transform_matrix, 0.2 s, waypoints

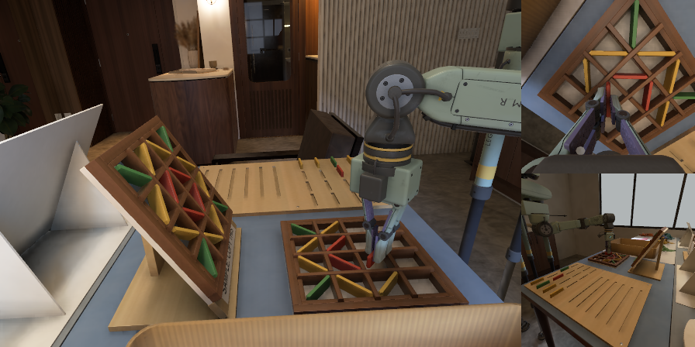R 703 116 49, 0 0 -100, 46 -89 0, 6. Base. Camera 1001 452 354, -28 -88 -38, -94 33 -5
matrix: 0.890 0.456 0.000 0.703 0.456 -0.890 0.003 0.116 0.002 -0.003 -1.000 0.049; gripper: 0.006
base: 0.000 0.000 0.000

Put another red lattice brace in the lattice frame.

matrix: 0.890 0.456 0.001 0.703 0.456 -0.890 0.003 0.116 0.002 -0.002 -1.000 0.043; gripper: 0.000
